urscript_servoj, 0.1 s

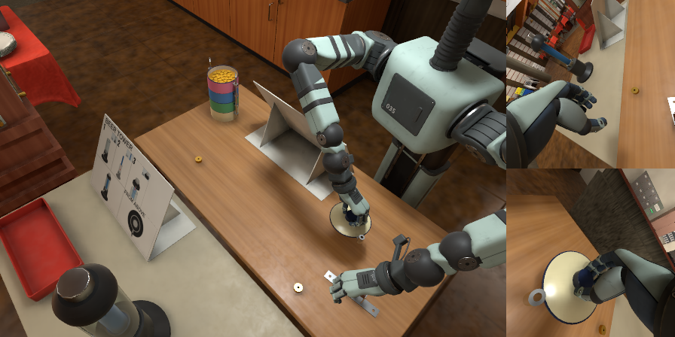R joints 106 3 58 105 19 -10 -91, 337 123 147, 0 1 -100, -28 96 1, 29, tips 12 16 104, 18 58 106, 4 57 105, -10 51 102. L joints 142 48 10 107 11 -8 -67, 519 300 214, 1 -1 -100, -87 50 -2, 31, tips 13 -18 104, 18 -61 105, 3 -60 105, -11 -61 102. Torso joints 760. Base. Camera 853 419 979, -32 -55 -77, -88 48 2
servoj([1.8440, 0.0549, 1.0203, 1.8339, 0.3292, -0.1669, -1.5829]) # right
rq_move(164) # right
set_thumb([0.012, 0.016, 0.104]) # right
set_index([0.018, 0.058, 0.106]) # right
set_middle([0.004, 0.057, 0.105]) # right
set_ring([-0.010, 0.051, 0.102]) # right
servoj([2.4847, 0.8427, 0.1820, 1.8724, 0.1841, -0.1446, -1.1663]) # left
rq_move(158) # left
set_thumb([0.013, -0.018, 0.104]) # left
set_index([0.018, -0.061, 0.105]) # left
set_middle([0.003, -0.060, 0.105]) # left
set_ring([-0.011, -0.061, 0.102]) # left
set_torso([0.760])
set_base([0.000, 0.000, 0.0000])

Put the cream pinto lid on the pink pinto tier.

servoj([1.9496, 0.1845, 1.0502, 1.9339, 0.3667, -0.1461, -1.4465]) # right
rq_move(211) # right
set_thumb([0.014, 0.033, 0.101]) # right
set_index([0.017, 0.047, 0.102]) # right
set_middle([0.004, 0.051, 0.103]) # right
servoj([2.4853, 0.8437, 0.1811, 1.8722, 0.1839, -0.1448, -1.1672]) # left
set_thumb([0.013, -0.017, 0.104]) # left
set_index([0.018, -0.061, 0.106]) # left
